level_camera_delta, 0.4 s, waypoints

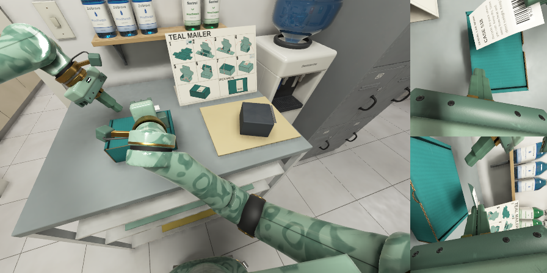R -169 282 332, -36 33 87, -12 -94 31, 0. L -293 313 389, 43 90 11, -3 14 -99, 0. Base. Head -8 50. Camera 455, 0 77 64, 100 0 0

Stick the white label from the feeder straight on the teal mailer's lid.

R480505488499506499501 L529505506 B500500500 E500500
